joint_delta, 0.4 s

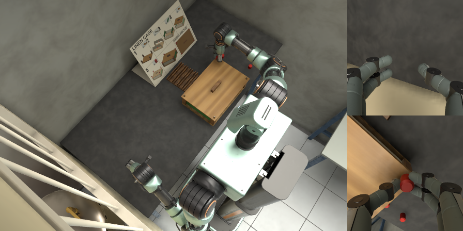R joints 8 49 84 48 -94 42, 441 -531 927, -1 -2 -100, 69 -72 1, 11, tips 0 -14 145, 12 14 146, -12 14 146. L joints -15 11 133 12 -95 9, 399 249 957, 38 -5 -92, -93 -2 -38, 40, tips 0 29 145, 12 -28 147, -12 -28 147. Torso joints 816. Base. Camera 53 354 2368, 24 -29 -93, -80 -60 -2

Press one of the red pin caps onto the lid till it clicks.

R500495494494504496489t500524487i500481492m500479491 L502497499498499498501t500500500i500500500m500499500 B500500500
